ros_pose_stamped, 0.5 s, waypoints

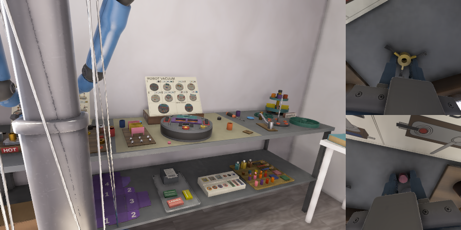R 459 86 15, -1 0 -100, 37 -93 0, 28. L 412 243 15, 0 -1 -100, -57 -82 0, 30. Base. Camera -696 -148 422, 90 -34 -28, -34 -94 4
right_pose: {position: {x: 0.4589, y: 0.0862, z: 0.0148}, orientation: {x: -0.982, y: -0.190, z: 0.003, w: 0.001}}
right_gripper: {position: 0.0281}
left_pose: {position: {x: 0.4121, y: 0.2430, z: 0.0148}, orientation: {x: 0.954, y: -0.299, z: 0.002, w: 0.002}}
left_gripper: {position: 0.0297}
base: {forward: 0.0000, left: 0.0000, turn_left: 0.000}

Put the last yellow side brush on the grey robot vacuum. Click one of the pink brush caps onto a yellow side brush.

right_pose: {position: {x: 0.4597, y: 0.0864, z: 0.0144}, orientation: {x: -0.982, y: -0.190, z: 0.002, w: 0.002}}
right_gripper: {position: 0.0081}
left_pose: {position: {x: 0.4122, y: 0.2428, z: 0.0144}, orientation: {x: 0.954, y: -0.299, z: 0.002, w: 0.002}}
left_gripper: {position: 0.0212}
base: {forward: 0.0001, left: 0.0001, turn_left: 0.000}
